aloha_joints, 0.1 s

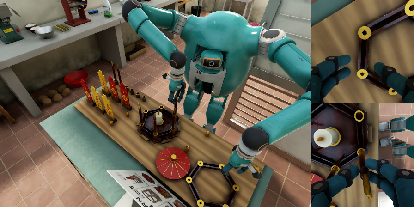R joints 119 48 -104 114 -71 64 90, 375 -65 177, -5 0 -100, -99 16 5, 8, tips 0 -13 145, 12 12 146, -12 12 146. L joints 84 59 -82 79 -87 75 -3, 541 283 84, -1 0 -100, 77 -63 -1, 36, tips 0 27 145, 12 -26 147, -12 -26 147. Torso joints 475. Base. Camera 960 189 776, -60 -39 -70, -52 85 -2
[1.470, 1.038, -1.433, 1.371, -1.516, 1.314, -0.048, 0.29, 0.000, 0.027, 0.145, 0.012, -0.026, 0.147, -0.012, -0.026, 0.147, 2.076, 0.837, -1.815, 1.983, -1.237, 1.109, 1.567, 0.06, 0.000, -0.013, 0.145, 0.012, 0.012, 0.146, -0.012, 0.012, 0.146, 0.475, 0.000, 0.000, 0.000]

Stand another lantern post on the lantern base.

[1.470, 1.038, -1.432, 1.373, -1.516, 1.314, -0.047, 0.28, 0.000, 0.027, 0.146, 0.012, -0.026, 0.147, -0.012, -0.026, 0.146, 2.093, 0.849, -1.800, 1.984, -1.214, 1.130, 1.559, 0.19, 0.000, -0.022, 0.145, 0.012, 0.020, 0.147, -0.012, 0.020, 0.146, 0.475, 0.000, 0.000, 0.000]
